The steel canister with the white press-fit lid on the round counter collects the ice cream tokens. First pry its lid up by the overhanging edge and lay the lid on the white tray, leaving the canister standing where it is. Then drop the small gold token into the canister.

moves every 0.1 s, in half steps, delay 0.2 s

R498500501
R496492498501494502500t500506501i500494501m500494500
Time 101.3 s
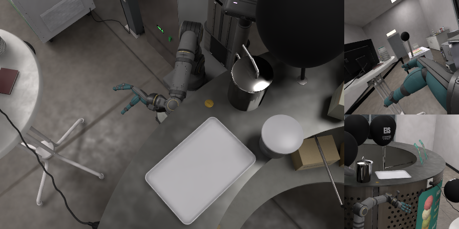C569 R434792380408524470467489594080t513490603i518589604m503590605e502783446

R494480494502486506500t500511501i500489501m500488500
R493466488504476510500t500511501i500488501m500488500
R492454484504466514500t500512500i500489500m500488500
R495444477505460516500t500511500i500489500m500488500
R497438473505458518500t500512500i500489500m500488500
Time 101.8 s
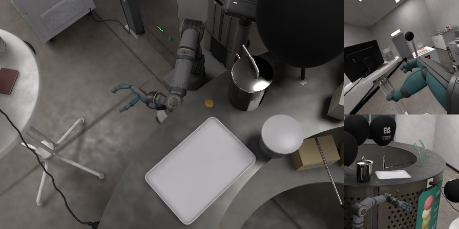C569 R433788378410521462459486590065t513500605i518577606m503578605e503783448

R503434467506458520500t500512500i500489500m500488500
R506434465507458522500t500505500i500498500m500499500
R514432463508458523500t501515498i500491499m500496499
R520432461507458526500t500501500i500497500m500497500
R525432458508460528500t500505499i500494499m500496499
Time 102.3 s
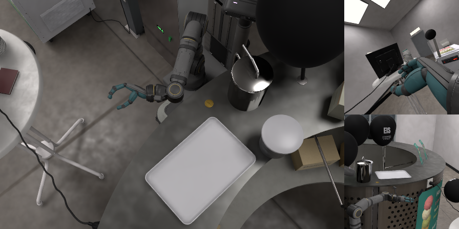C569 R434774371423511437437475573037t513515605i518564606m503565605e506783456

R529434456508462528500t501514496i500489497m500492498
R533434455510462527500t500498500i500501500m500499500
R537436453511462529500m500501501
R542440454513462527500t499491502
R546444452514464529500
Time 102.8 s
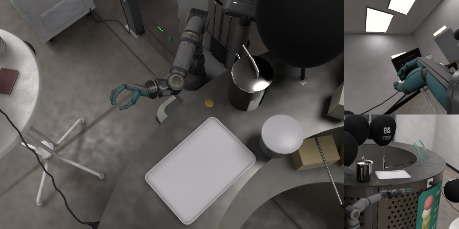C569 R441760361443503418425457551020t513524603i518556604m503559604e508783461

R549448455515464528500
R552452455516466530500
R556458457518466529500
R559464458520466528500
R560468460522466527500
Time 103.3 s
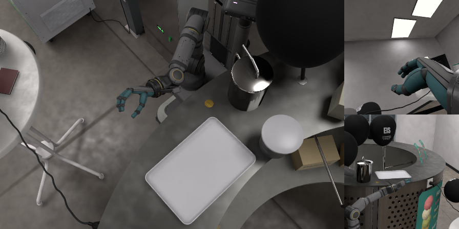C569 R451749351463503407426438527030t513518604i518561605m503561605e508784461

R561474462523468526500
R563478465523468526500
R564482467524468527500
R565486468524468527500
R566488470526468526500
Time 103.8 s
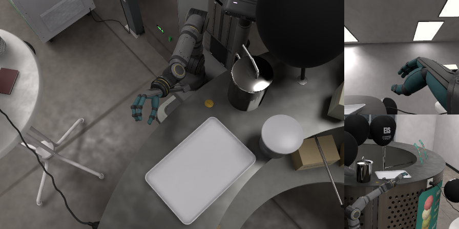C569 R466743342485513402437422499031t513518604i518561605m503561605e507783461

R568490473525468524500
R569492475525468524500
R572496476523466526500
R572496478522466524500
R573498480519464523500
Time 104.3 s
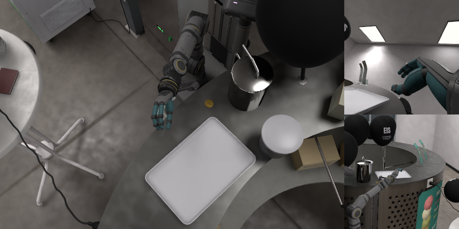C569 R483741336505532405459414469031t513518604i518561605m503561605e508783457

R572496483519462523500
R573498485517460523500
R572498490513458520500
R571498493509456518500
R569496497505456516500
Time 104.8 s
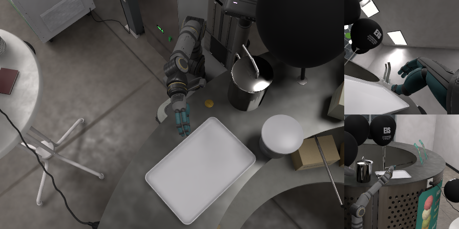C569 R500742332523548415486416448031t513518604i518561605m503561605e504783451

R568494499504454514500
R566494503500454512500
R564496507498452508500
R562498508493452504500
R559498510490452504500
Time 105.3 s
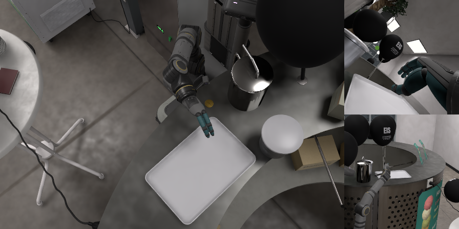C569 R516741332543555428514417445031t513518604i518561605m503561605e500783442

R558498513488454500500
R556500517487454499500
R555502520486454497500
R551506520485456495500
R548506519485458495500
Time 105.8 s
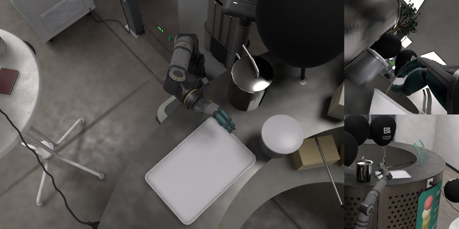C569 R528741335562552441531415458031t513518604i518561605m503561605e497785434

R541506519485464495500
R534506516487468494500
R523504514491478496500
R511502507
hold
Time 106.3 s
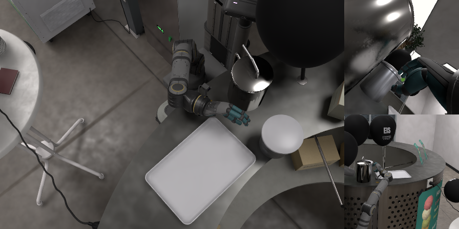C569 R539742339579544457538410478031t513518604i518561605m503561605e495787429

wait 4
R497498502
hold
R494498502
R496498500
hold
hold
hold
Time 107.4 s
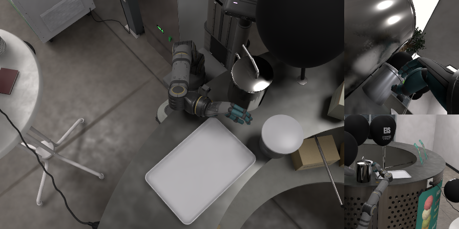C569 R541742340581543460538410481031t513518604i518561605m503561605e495787427

R497492502e496494500
R497480502e496482500
R497464502e496464500
R498456501e498456501
R498460501e501460502
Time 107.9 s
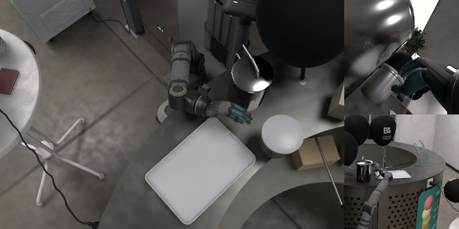C569 R541741340581543460538410481031t513518604i518561605m503561605e494787427

hold
hold
hold
hold
hold
R511498491499500498500
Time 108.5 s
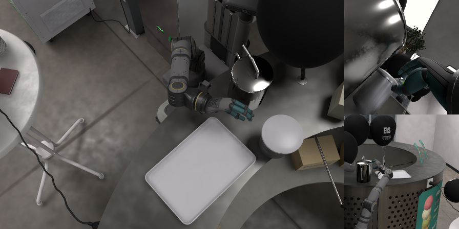C569 R541735340581543460538410481031t513518604i518561605m503561605e494780427

R524496482500500496500
R539496475
R543498475
R542498480499500498500
R536498482
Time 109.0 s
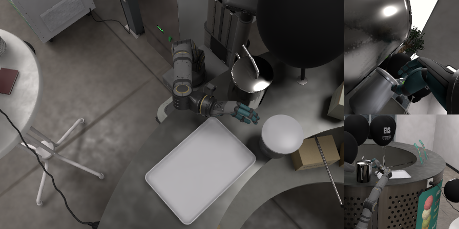C569 R546735337582541460537409481031t513518604i518561605m503561605e495781424

R527498487
R520496490
R510494494
R503488498
R498486501499500498500
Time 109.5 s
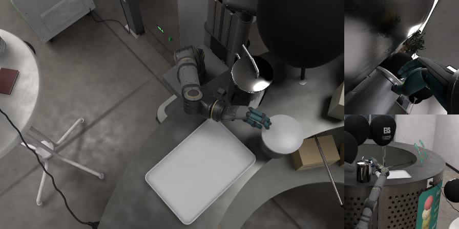C569 R553734334582541460537409482031t513518604i518561605m503561605e498784419

R497482502497500495500
R497480502496500493500
R498480501495500492500
R497480499495500489500
R498478501495500489500
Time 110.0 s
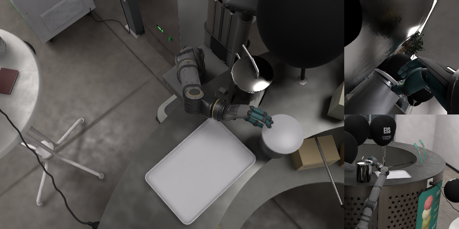C569 R553731333583538460534408483031t513517604i518561605m503561605e499786416

R500478500495500489500
R503478501494500490500t500503500i500498500m500497500
R503486498t500506499i500497499m500498499
R503494498t500503500i500498500m500498500
R505502497
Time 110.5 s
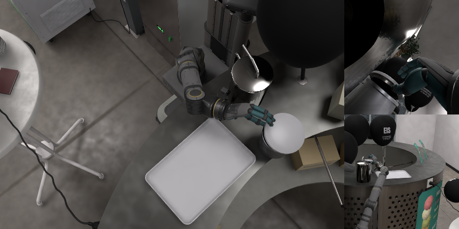C569 R554727333586530458527405487029t513518604i518560605m503560605e499787414

R503506498501500502500t501505499i500497500m500498500
R502506499t500501500i500499500m500498500
R498506501502500503500t500503500i500496500m500495500
R498506501t500502500i500496500
R497506502t500503500m500495500
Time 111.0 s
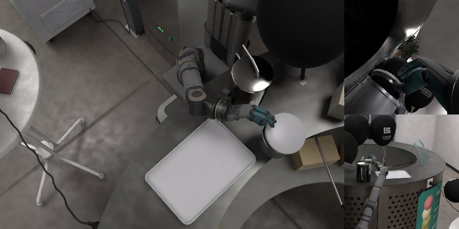C569 R555728332586530458527405487021t513523604i518557605m503557605e500787414

Rt500503500i500496500m500495500
Ri500496500
Rt500503500m500498500
Rt500502500
Rt501509498i500495498m500497499
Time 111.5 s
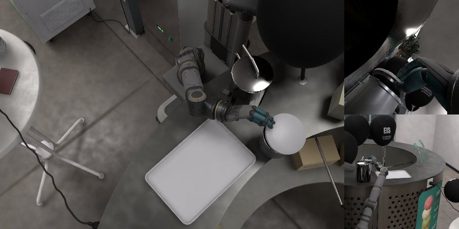C569 R555729332585531458528405486012t513526604i518551605m504550605e499786415

Rt501516494i499490496m500494497
Rt502519492i499488495m500492497
Rt502517493
Ri500488496
hold
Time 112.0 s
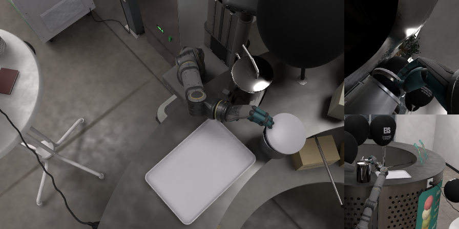C569 R555729332585531458528405486004t513531603i517548604m503548605e499786415

hold
hold
R493486504497500495500
R489472505495500489500
R485460507492500484500
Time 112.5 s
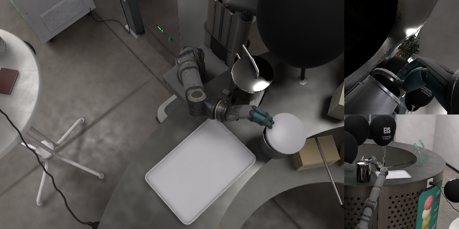C569 R555729332585531458528405486004t513531603i518547605m503547605e499786415

R481458507491502482500
R467464504493510485500
R450474499496522490500
R436486493501532497500
R429496488504538502500
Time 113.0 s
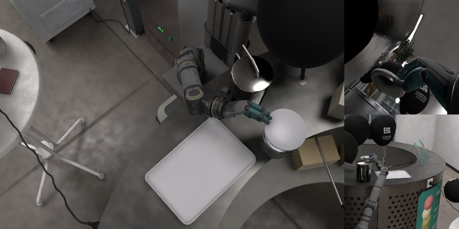C569 R551721333587520455518402490003t513531603i518547605m503547605e499786415

R425502486508540505500
R424506484508542505500
R424506484509542506500
R425508486507542507500
R424510484507542507500
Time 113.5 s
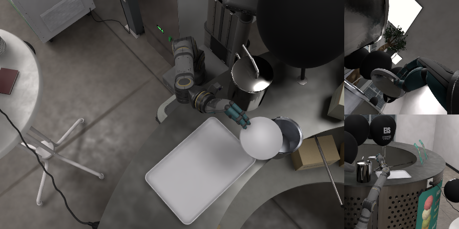C569 R536721329571523433515403482003t513531603i518547605m503547605e496780427

R425514483509542506500
R428518484511540507500
R430526483513540509500
R434542485516538511500
R441558485520534513500
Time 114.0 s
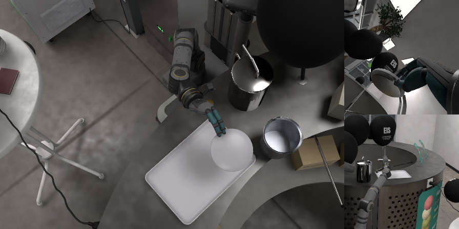C569 R520724325546531417514405472003t513531603i518547605m503547605e497777435

R460572490524522511500
R479578492525512510500
R492572495521504508500
R496562498518502505500
R497542499512500504500
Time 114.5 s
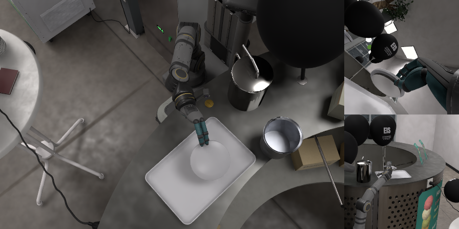C569 R510738322527547416515412455003t513531603i518547605m503547605e499776441

R497528499509500504500t501513495i499492496m501496498
R497514499t500504499i500497499m500499500
R499506498506500501500t500499500i500501500m500501500
R499506498508500502500t500499500i500501500
R500512500511500502500t500501500
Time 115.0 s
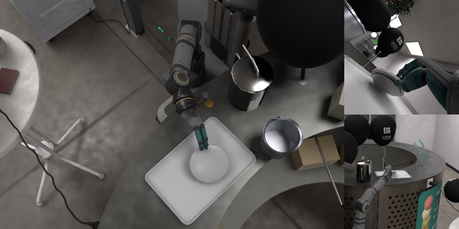C569 R510746322525554420517416448005t513530604i518548605m503548605e500776442

R497520502514500503500t500500499m500501500
R497524502515500505500t500498499i500503500m500503500
R497526502518500505500t500491500i500511500m500511500
R497528499518500505500t500495500i500506500m500506500
R498524501515500505500t500492501i500508501m500508501
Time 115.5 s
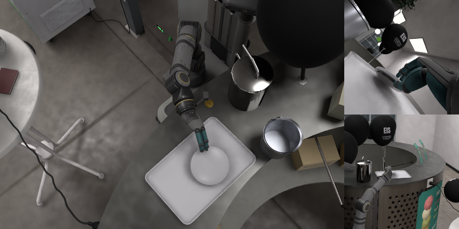C569 R510749322524561424518421442009t513528604i518549605m503549605e500776442

R497518502512500504500t500497501i500503501m500503501
R494510513509500504500t500495500i500506500m500506500
R490500521508500502500t500498500i500502500m500502500
R491478520t500496500i500504500m500504500
R494456513
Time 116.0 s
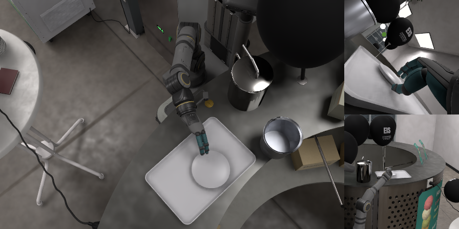C569 R510755323522570432521428434029t513519604i518560605m503560605e499776441

R498432504
R498420501
R497438499t500499500
R496466500
hold
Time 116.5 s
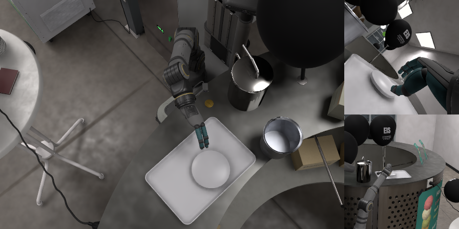C569 R509743325521571433522430432035t513516604i518563605m503563605e497777436

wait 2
Ri500501500
Rt513504501i500509500m500504501
Rt534523494i501527496m500522502
Rt544541481i503545486m500541497
Rt532555467i504544480m500554485
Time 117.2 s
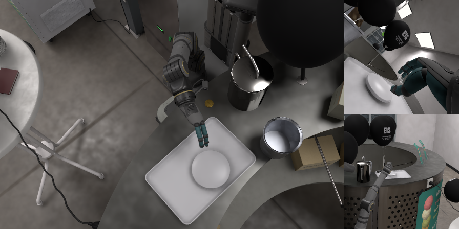C569 R509741325521571433521430432036t515515605i518565606m503564606e496778432

Rt503556461i503531480m501541482
Rt490537473i502515487m501525483
Rt486519487i500504496m501507494
Rt496501501i497491508m500495504
Rt497489508i492466522m499461517
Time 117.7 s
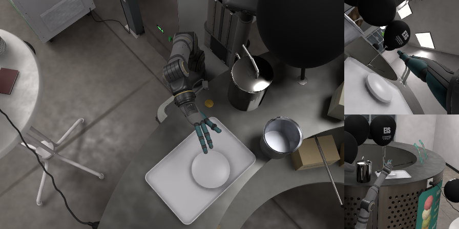C569 R509741325521571433521429432026t555582565i522618584m504623592e496778432

Rt491477511i493440523m500425502
Rt481466507i496433512m501422470
Rt472461497i499454502m502449461
Rt479471496i500479498m501483471
Rt488484496i500494499
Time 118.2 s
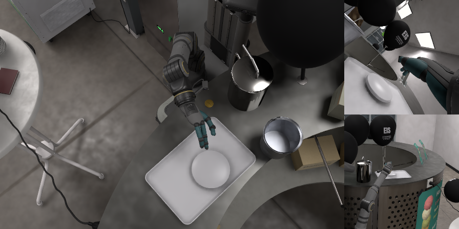C569 R509741325521571433521429432000t540567574i514566608m504554595e496778432

Rt494493498m500499495
R498500504500498500500t497498498i500497499m500500496
R501502523503494498500t498498498i500496499
R504506547506486498500
R506510577512480497500
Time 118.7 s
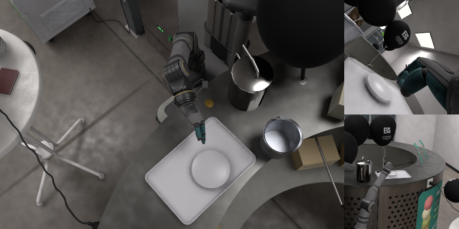C569 R509741325521571433522429432000t519538569i514544606m505536564e496778432

R510514598515472498500
R512518616518468495500
R513520622520464494500
R512524616520466494500
R509528601518470495500
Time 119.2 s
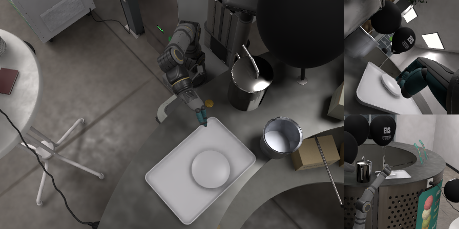C569 R511744341532575443531434431000t518537567i514540605m505537563e500776443

R508530580515476498500
R505530561511482498500
R503520534
R498510515504494500500
R498502504
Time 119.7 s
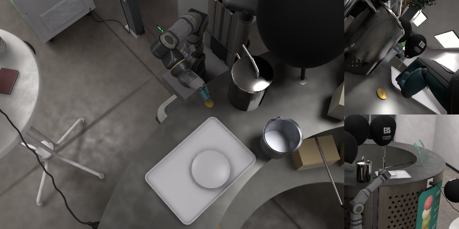C569 R514749361544580458542441431000t518537567i514540605m505537563e506775454

hold
hold
R501520494
R504540491
R504548491
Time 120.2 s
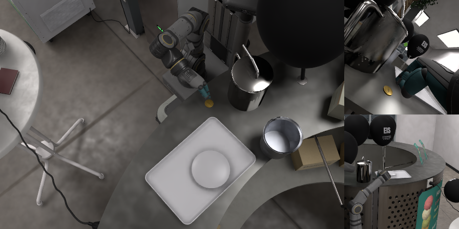C569 R515751364546580462544442431000t518537567i514540605m505537563e507775455

R500540496
R497528499
R496518500
R495510503
R491504508501498502500
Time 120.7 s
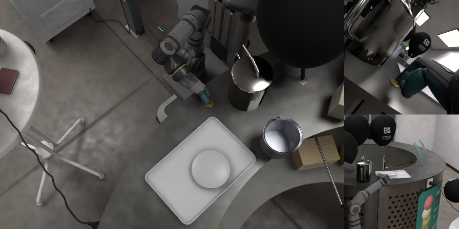C569 R516759363546580462544442432000t518537567i514540605m505537563e509776458

R485502517503494501500
R477502524502490499500
R468502532502486499500i501497499
R464502537502484499500
R464500537502484499500i501496499
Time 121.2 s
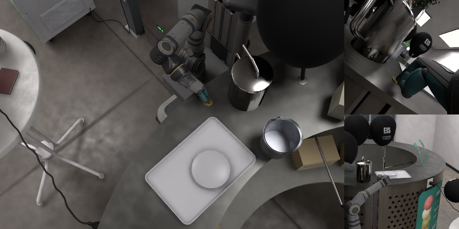C569 R514760365547581463546443432000t518537567i514542605m505537563e509776458

R469502534502486499500
R477502524502490499500i500496499
R482498516502492499500i500495498
R489486509
R493474504i501495498
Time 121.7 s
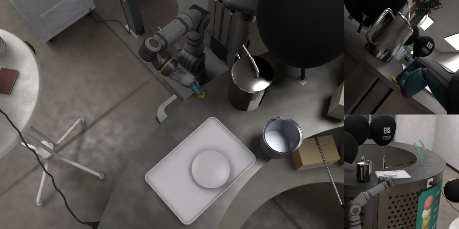C569 R508760372550580468552442437000t518537567i515542605m505537563e507776457

R497474502
Ri500501501
Ri499503501
hold
hold
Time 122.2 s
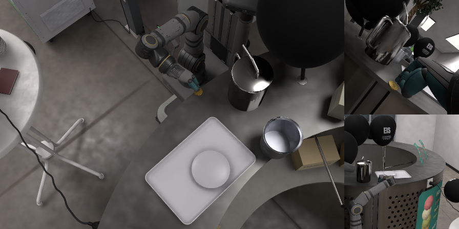C569 R507757374551580470554443438000t518537567i515537603m505537563e505775455

Rt500500502i500503501
Rt499498515i498515504
Rt497484532i498532503
Rt496465535i499540500
Rt496456522i500534496
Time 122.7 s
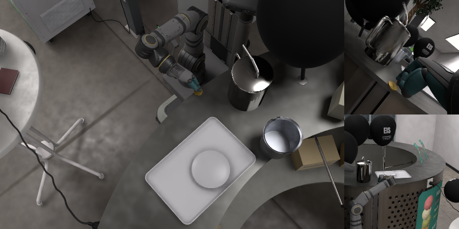C569 R507757374552580470553443438000t518537575i513549607m505537563e505775455

Rt497467507i500523495
Rt499482499
Rt500492498
hold
hold
